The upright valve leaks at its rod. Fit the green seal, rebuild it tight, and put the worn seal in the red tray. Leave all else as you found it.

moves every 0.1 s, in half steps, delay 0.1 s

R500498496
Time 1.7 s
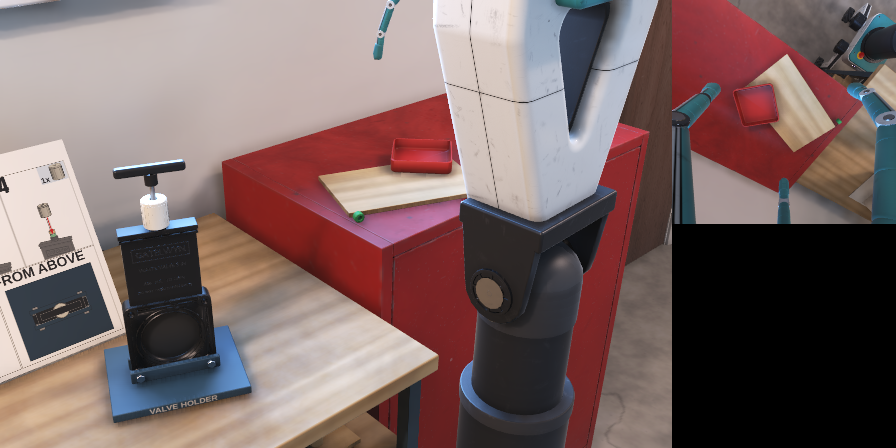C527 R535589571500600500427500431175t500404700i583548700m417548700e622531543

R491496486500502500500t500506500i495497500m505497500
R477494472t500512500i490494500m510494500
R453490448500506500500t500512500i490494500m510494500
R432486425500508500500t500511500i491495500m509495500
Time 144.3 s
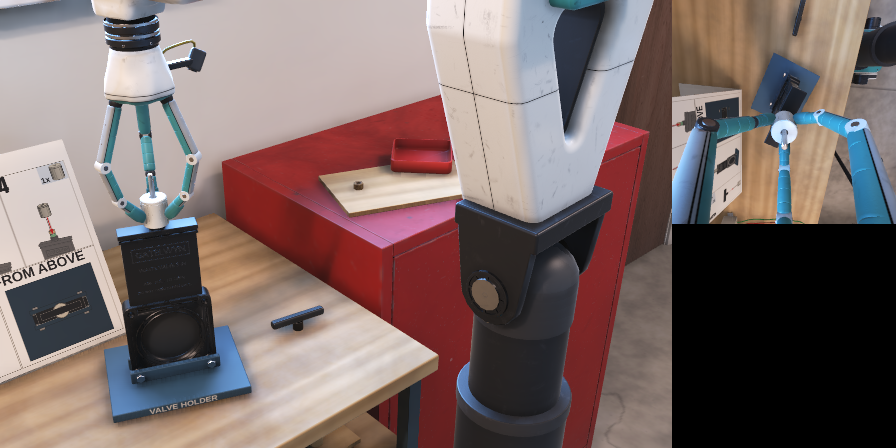C527 R439607470500600500516500401026t500481699i517510699m483510699e510535528

R499498497501642498500
R499498497501640498500
R499498497500640500500
R501498498500640500500
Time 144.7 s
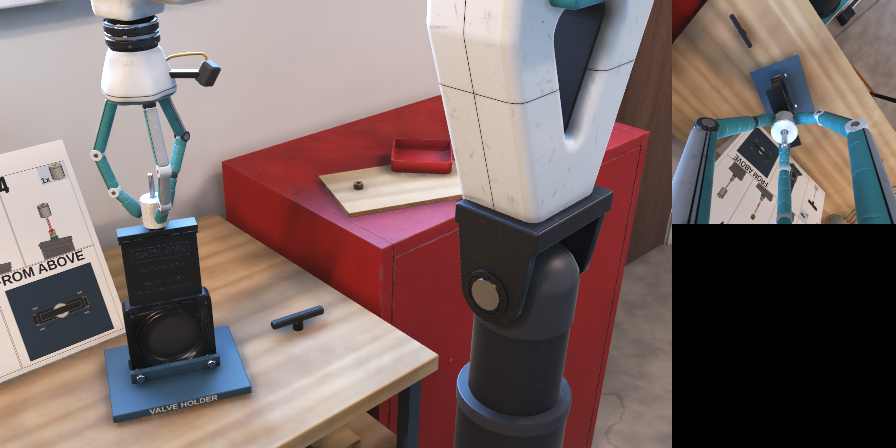C527 R439608470500600500434500425026t500481699i517510699m484510699e510537528

R501498498500640500500t500510498i487493496m512490496
R501498498500640500500t500509497i488494496m510491496
R499498497501640498500t500510497i486493495m512490495e499512497
R499498497500640500500t500511497i484492495m513489495
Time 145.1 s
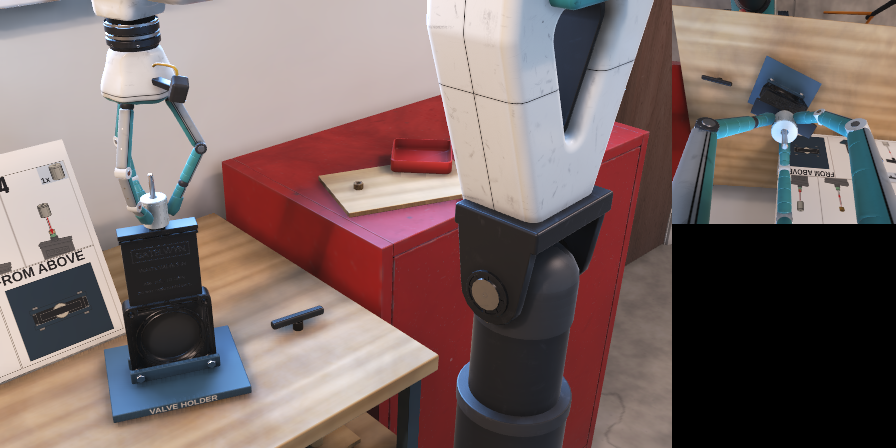C527 R439608470500600500401500484026t500481699i517510699m484510699e510540528

R501498498500640500500t500512496i483492494
R501498498500640500500
R501498498500642500500t500510497i486494495m511491496
R501498498501642498500t500511497i485493495m512490496e500516496
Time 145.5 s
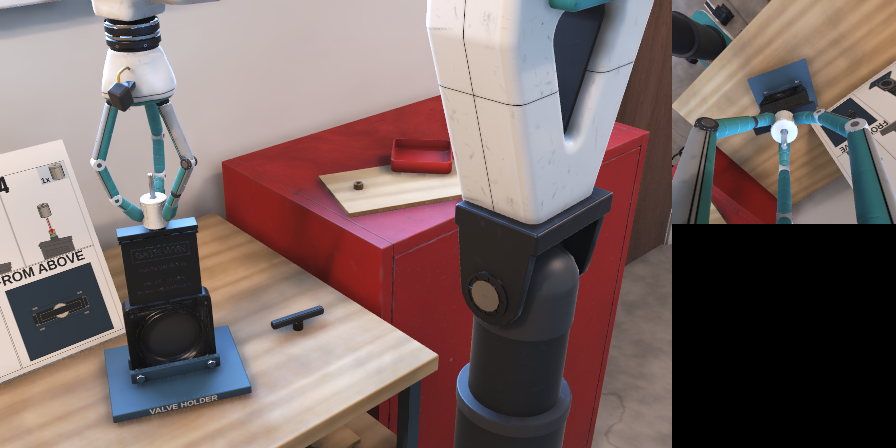C527 R439608470500600500425500566026t500481699i517510699m484510699e510543527

R501498498501640498500t500512497i484492495m514490495
R501498498501632498500
R501498498502596501500t500513496i484493494m513490495
R501498498502556501500
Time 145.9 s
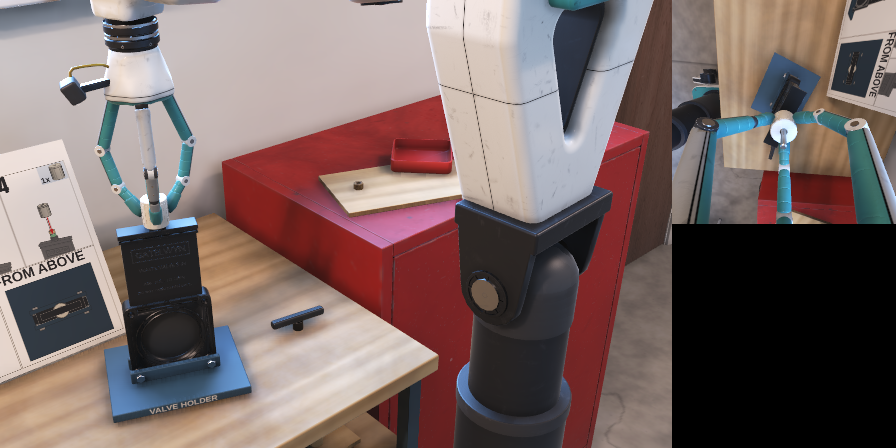C527 R439608470500600500482500598026t500480699i517509699m484510699e510545527

hold
R501498498500506500500
hold
hold
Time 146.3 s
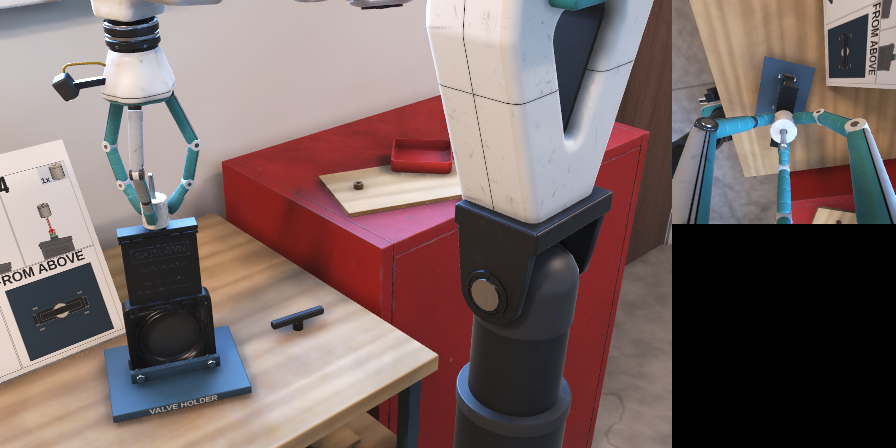C527 R439608470500600500497500600027t500480700i517509699m483509699e510546527

Rt500507499i492496498m507495498
Rt500501500i500500501m500500501
Rt500499500i501501500m499500500
Rt500499499i501501499m499501499
Rt500498499i501501499m498501499
R500498496t500498500i502501500m498502500
R500498496t500494500i505503500m494503500
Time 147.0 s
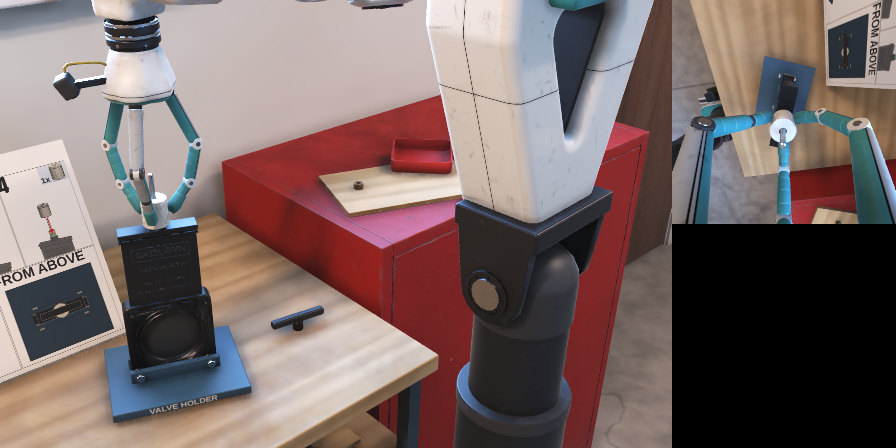C527 R439608470500600500497500600031t500477699i519511699m481511699e511546527

Rt500495500
Rt500497500i504502500m496502500
hold
R501498498500478500500
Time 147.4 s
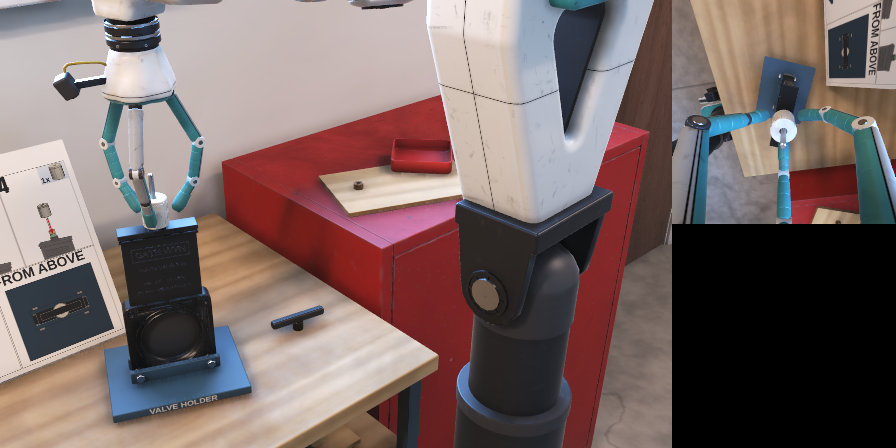C527 R439608470500600500497500600043t500472699i524513699m476514699e510546527

R503498499500436500500
R502498501500396500500
R502498501500374500500e501476507
R502498501500366500500
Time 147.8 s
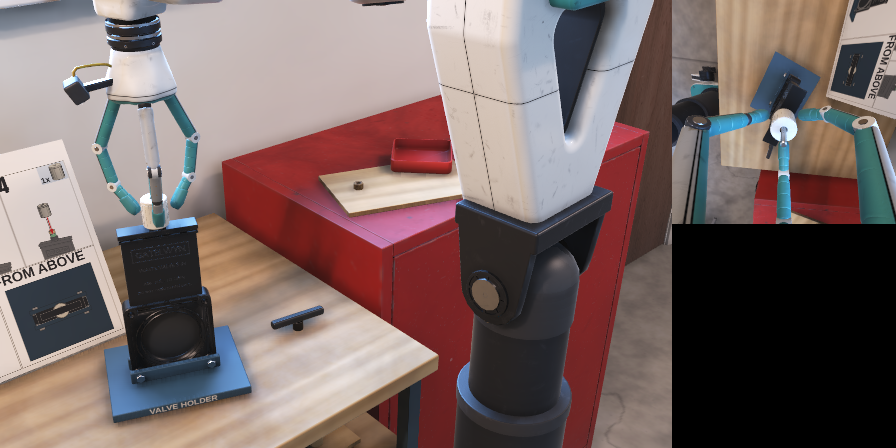C527 R439608470500600500454500589043t500472699i524514699m475514699e511545527

R502498501500362500500
R500500500500362500500
R498498499500360500500
R495498497500362500500
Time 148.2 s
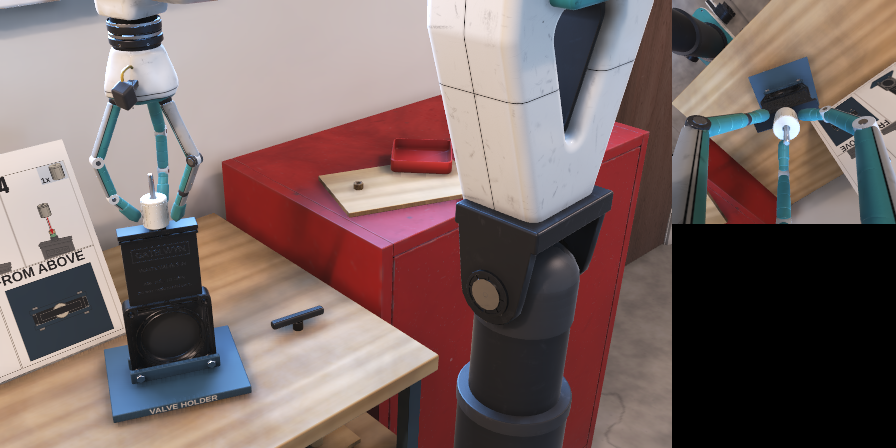C527 R439608471500600500409500541043t500472699i524514699m475514699e511542528

R495498497500360500500e496480500
R496500495500362500500
R496498495500362500500
R497498494500362500500
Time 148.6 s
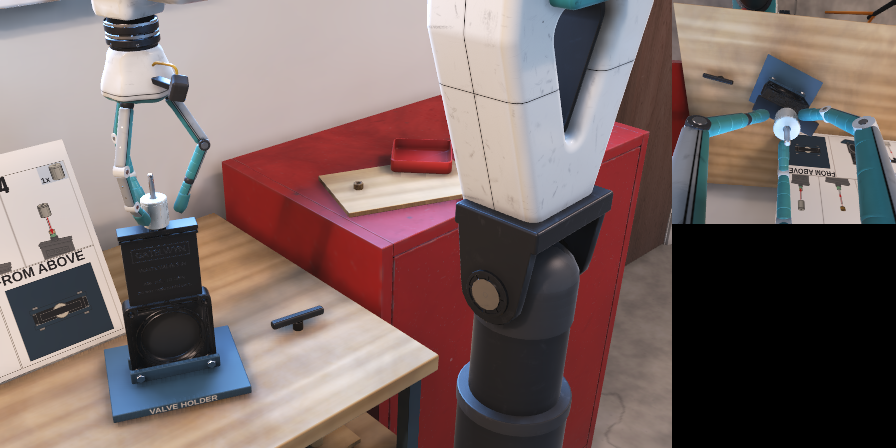C527 R438608471500600500410500456043t500472699i524514699m475514699e510538528

R497498494500360500500
R497498494500360500500e495486497
R498498492500362500500
R498498492499362502500
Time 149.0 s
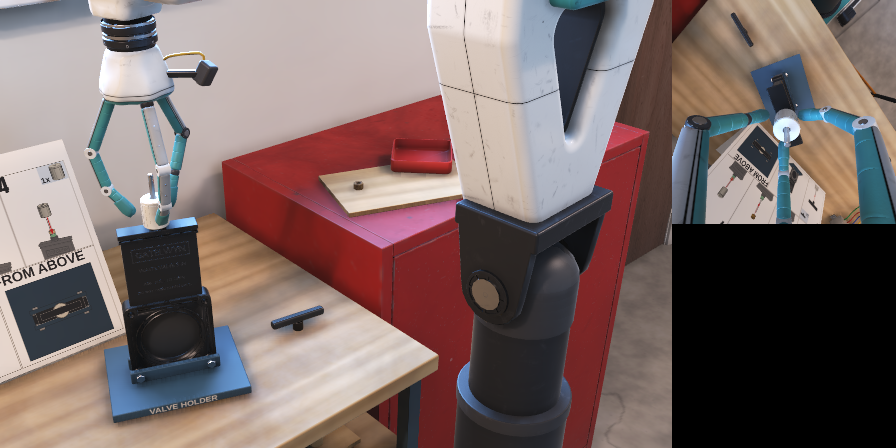C527 R438608470500600500458500409043t500472699i524514699m475514699e510537528

R500498491499362502500
R502498492500360500500e496486498
R502498492502360501500e499482502
R502498492502362501500
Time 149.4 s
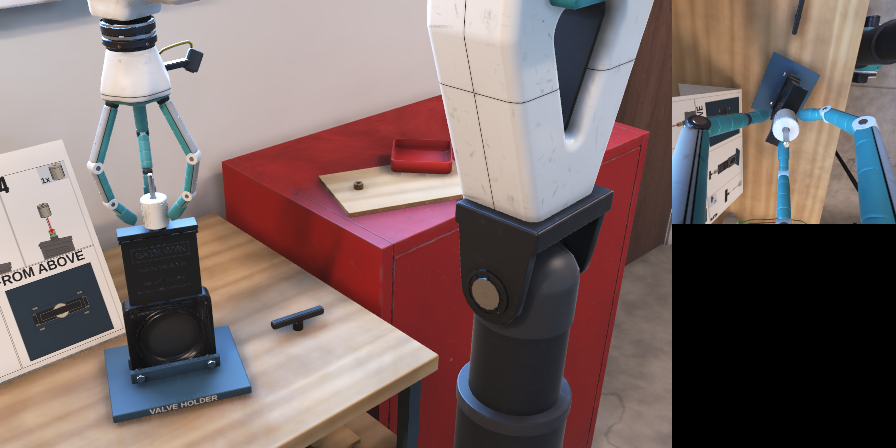C527 R438607470500600500543500410043t500472699i524514699m475514699e509534528

R502500492500362500500
R503498495500362500500
R505498496500360500500
R505498496500384500500
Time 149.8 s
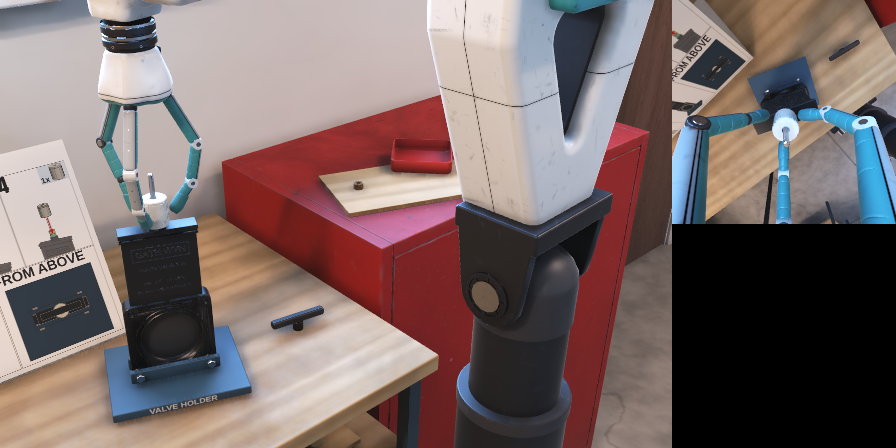C527 R438608469500600500590500456043t500472699i524514699m475514699e509533528

R505498496500426500500
hold
hold
hold
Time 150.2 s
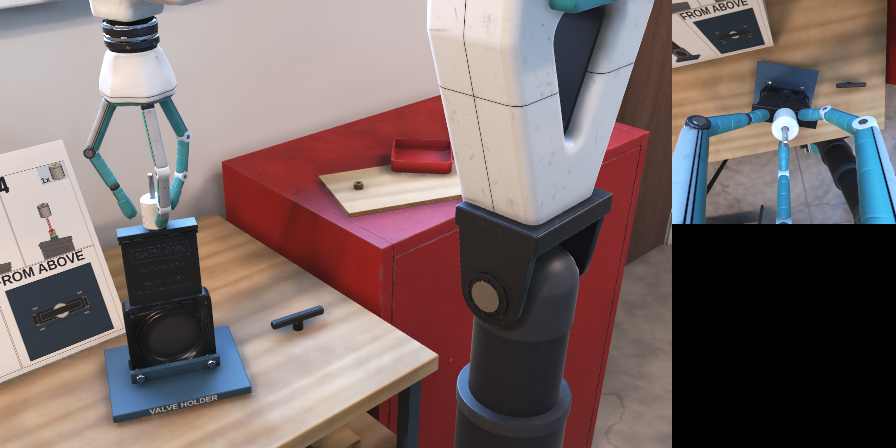C527 R439608469500600500600500497043t500472699i524514699m475514699e509533528

hold
Rt500502500i498500500m502500500
Rt500505500i497499500m504498500
hold
Rt500504500i497498500m503498500
Rt500504500i497498500m503498500
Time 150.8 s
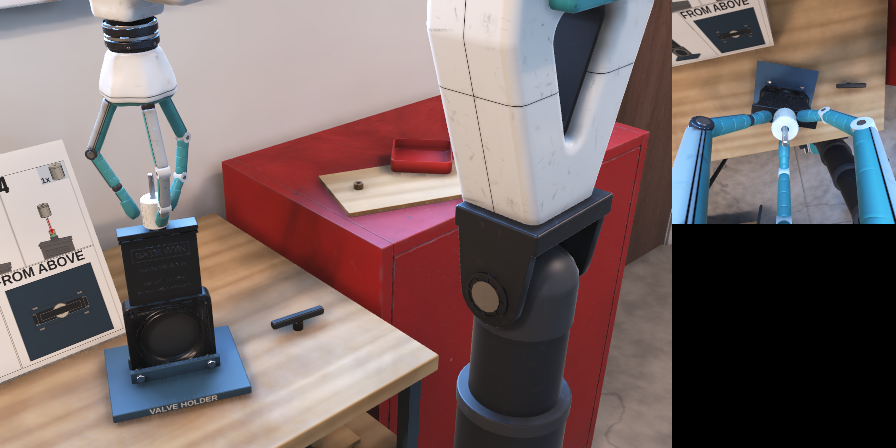C527 R439608469500600500600500497035t500476699i522513699m479512699e509533528

Rt500504500m503498500
Rt500505500i501501500m503498500
Rt500499500m503498501
Rm503498501
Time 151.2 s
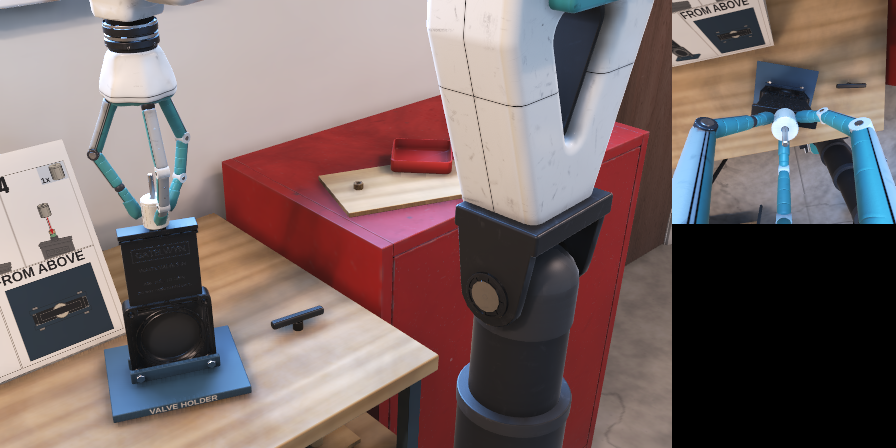C527 R439608469500600500600500497030t500479700i521512699m482510699e509533528

Rm504498500
Rm505497500
Rt500503500i498498500m504498499
Rt500508498i492495498m510495496
Rt500509497i489494497m512494495
Rt500509497i489494497m512493495
Rt500510497i487492496m515491494
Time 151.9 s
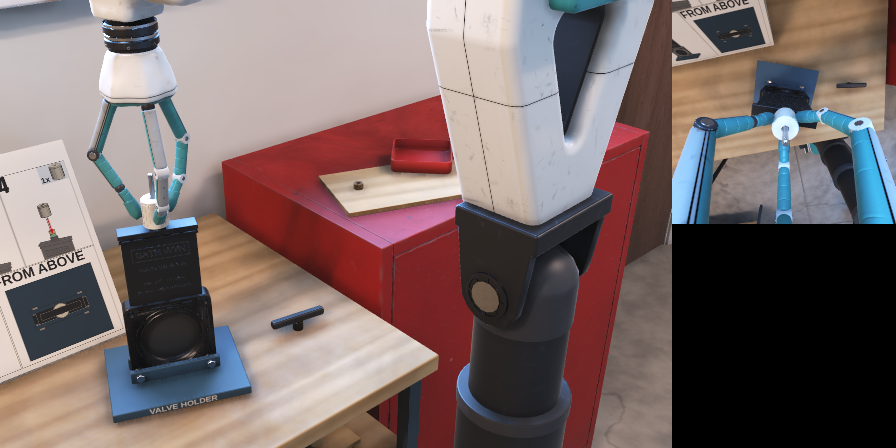C527 R439608469500600500600500497026t500480699i520512699m487508699e509533528

R499498497500506500500t500512496i485491495m517490493
R498498499500540500500
R496498498500582500500e502502501
R496498500500614500500i484491495m516489493
R496498500502630501500
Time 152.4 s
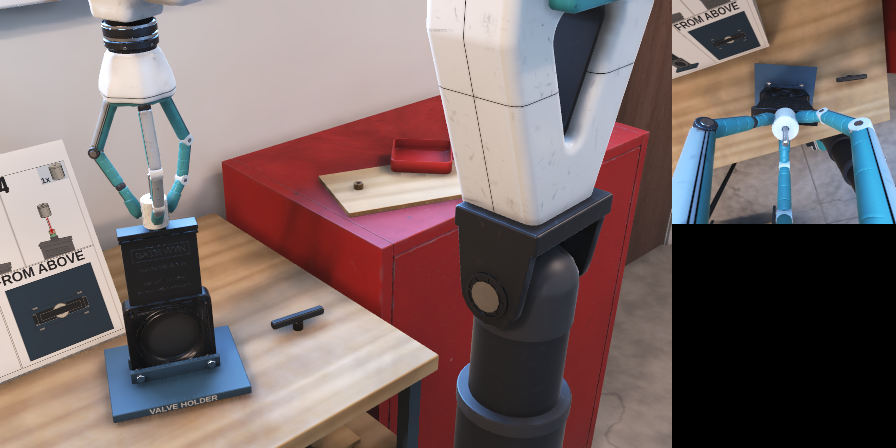C527 R439608469500600499596500472026t500481699i520512699m487508699e509533528

R496498503502634501500t500513496i482490494m519487492
R496498503502636501500t500511497i484491495m517489493e502506501
R496498503500636500500t500512496i483491494m518488492
R498498504500636500500t500514496i481489493m520487491
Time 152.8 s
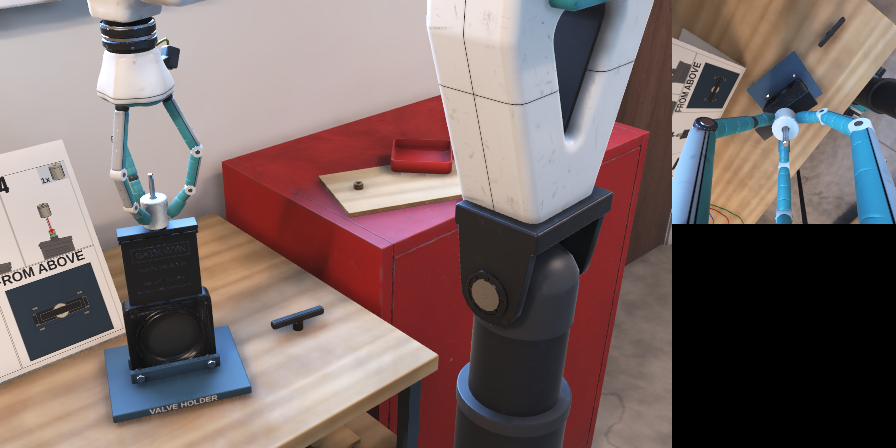C527 R438608469500600500551500414026t500481699i520512699m487508699e509534528

R500498504500634500500t500516495i478487492m523486490
R500498504500634500500t500517495i477486491m524485489
R503498504500634500500e502508501
R503498504501636498500
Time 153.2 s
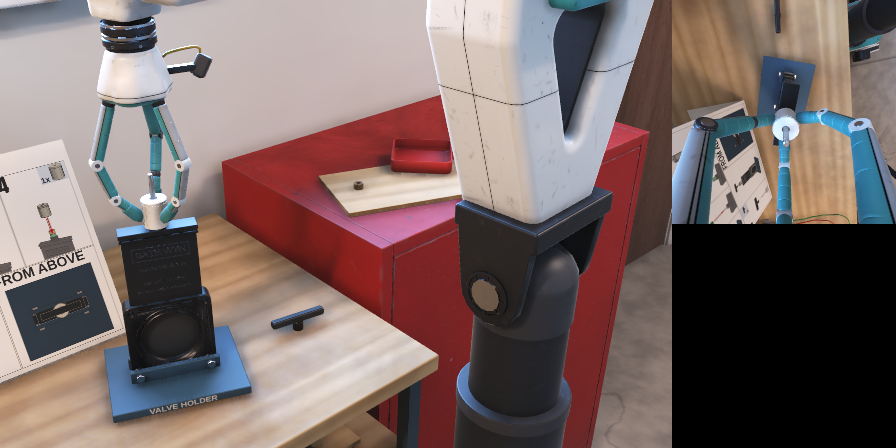C527 R438608470500600500479500402025t500481698i519512699m487508699e510537528

R504498502501636498500
R504498502500636500500
R504498500500636500500
R506498501500636500500t500513496i480488493m519486492e505512503
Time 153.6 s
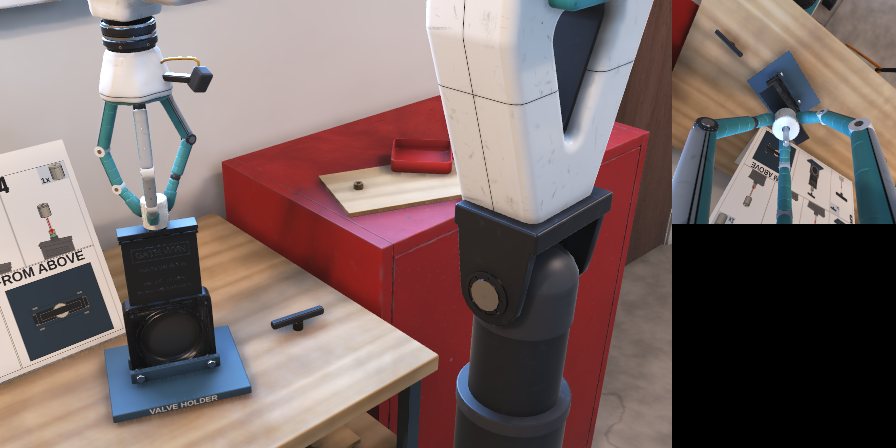C527 R438608471500600500423500436025t500481699i520513699m487508699e510538528

R507498499500634500500t500511497i482490494m515487493
R507498499500632500500
R506498497500624500500t500514496i480488493m518486492
R506498497500614500500t500516495i478486491m521485490
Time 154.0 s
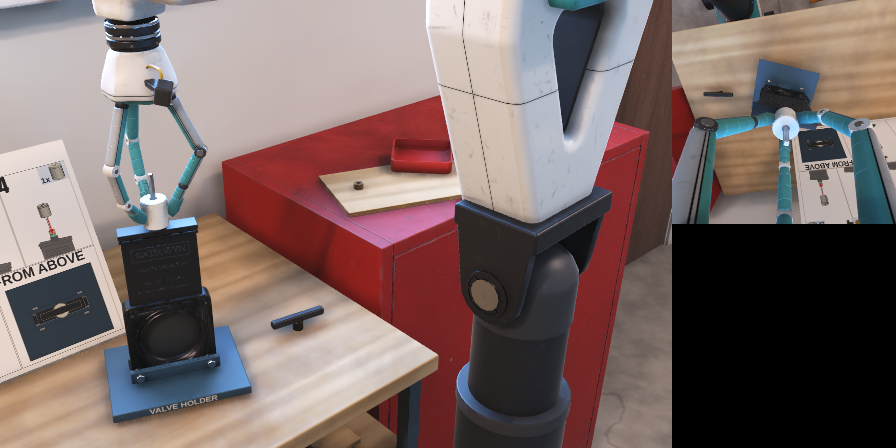C527 R439608471500600500400500506025t500481699i519513699m488508699e511540528

R505498496501602498500t500517494i476487490
R506498494501594498500i474489490m519482490
R502498492500586500500i472490490m516481491e499508497
R500498491500576500500i471492491e499508497
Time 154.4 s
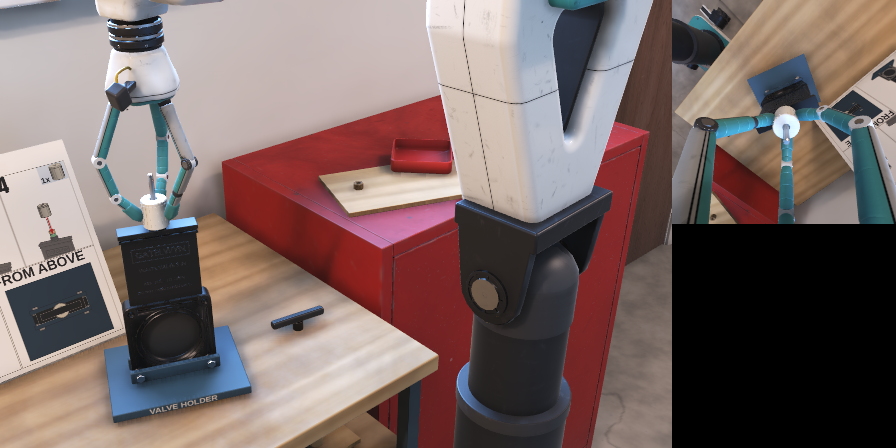C527 R440608471500600500425500566024t500482698i523510699m491508698e511543528

R499498493500554500500e500502500
Rt500515495i470493490m515483492
hold
Ri469494490m514483492
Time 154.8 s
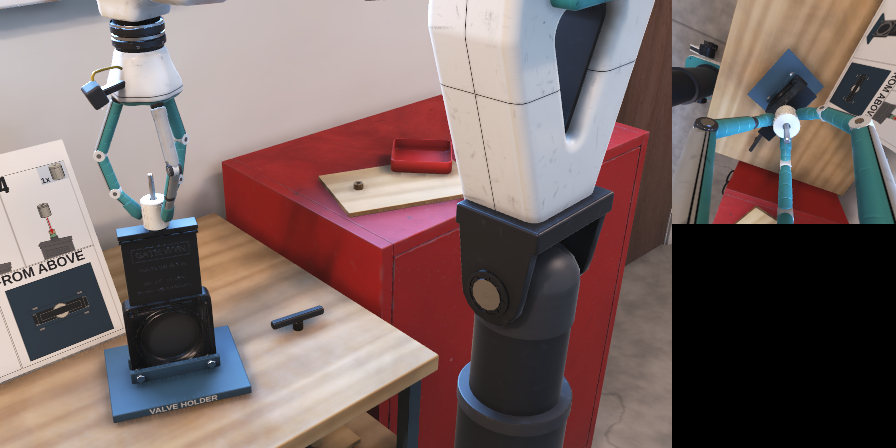C527 R440608471500600500447500585024t500482698i523510699m491508698e511544528

hold
hold
R497478494t500508498i485496496m507491497
R497456494t500499500i501499500m501500500
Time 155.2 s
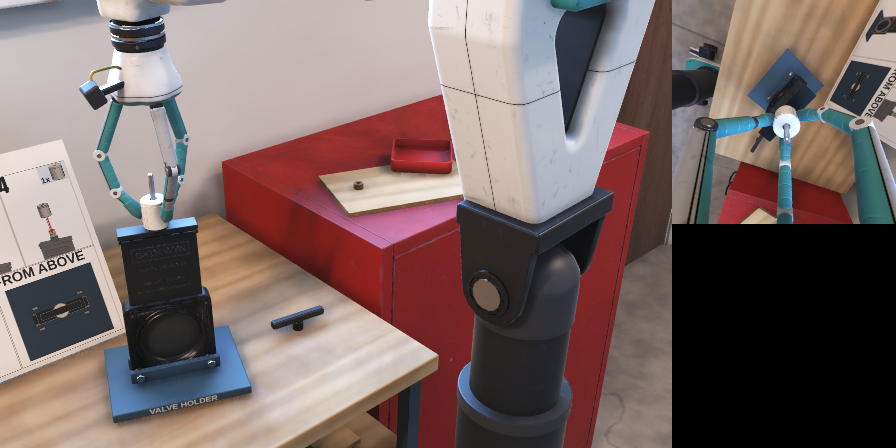C527 R440608471500600500447500585024t500482698i523511699m490507699e511543528

R497432494m500501500
R498418495t500499500i502499500m500502499
R498416495t500499500i502501500m500501499e498432508
R501420498t500497500i502502500m492504500e500420509
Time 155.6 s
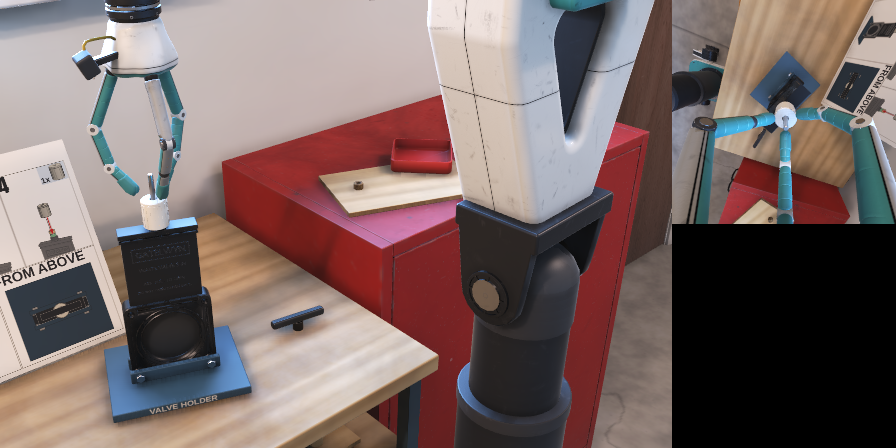C527 R440597470500600500448500585028t500479699i524511699m489509698e510537528

R507422504t500496501i500502500m490504501
R519432510i498501500
R538452523i497500500
R554474536t500499500m498500500
